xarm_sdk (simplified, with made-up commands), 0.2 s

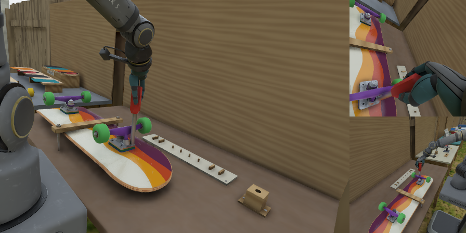R 409 101 237, 0 0 -100, 76 65 1, 21, tips 9 24 104, 19 57 105, 3 57 105. Base. Camera 33 -398 377, 72 64 -28, 68 -72 14
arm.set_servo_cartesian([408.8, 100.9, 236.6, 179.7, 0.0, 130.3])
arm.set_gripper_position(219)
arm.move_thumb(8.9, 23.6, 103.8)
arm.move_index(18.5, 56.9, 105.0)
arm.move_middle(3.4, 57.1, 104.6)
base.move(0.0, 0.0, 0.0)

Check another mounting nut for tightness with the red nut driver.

arm.set_servo_cartesian([408.6, 100.6, 235.4, 179.7, 0.0, 130.3])
arm.set_gripper_position(205)
arm.move_thumb(8.8, 22.6, 103.8)
arm.move_index(18.5, 57.9, 105.0)
arm.move_middle(3.4, 58.1, 104.6)
base.move(0.0, 0.2, 0.0)
